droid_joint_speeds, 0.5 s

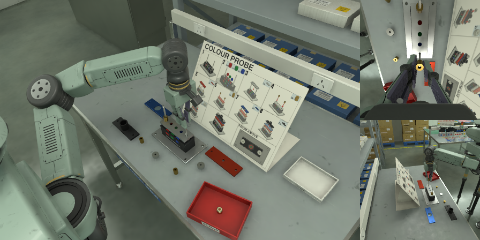R joints -71 111 75 107 65 97 51, 657 99 157, 0 0 -100, 100 -2 0, 13. Torso joints 587. Base. Camera 267 -413 820, 41 56 -72, 73 -67 -11

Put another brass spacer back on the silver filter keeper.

[0.00, -0.04, 0.05, 0.05, 0.05, -0.05, -0.02, 0.92, 0.000, 0.000, 0.000, 0.000]
